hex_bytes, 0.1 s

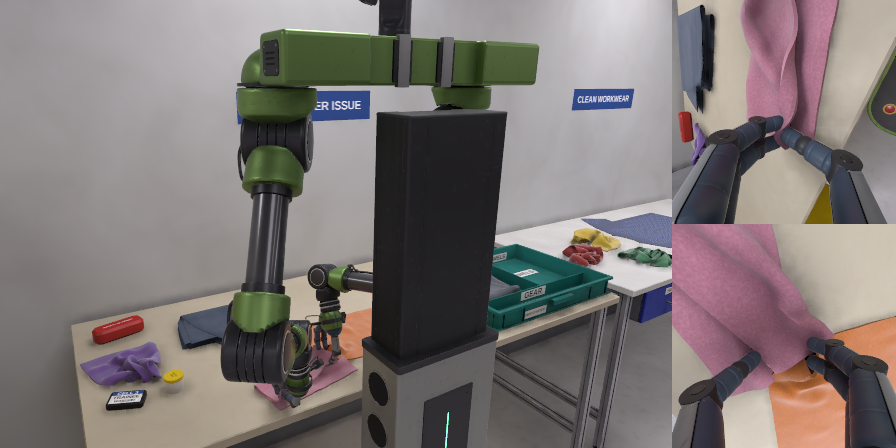R -26 774 1298, -11 98 18, -45 -21 87, 50, tips 0 -34 146, 12 33 147, -12 33 147. L -136 778 1104, -34 74 58, 50 66 -56, 0, tips 0 5 140, 12 -8 144, -12 -8 144. Base. Camera 815, 0 28 96, 100 0 0

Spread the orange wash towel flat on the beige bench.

80A7FE8358507F07E29A9800800800800800800800800800800800800800800800FFF800800800800800800800800800800800800
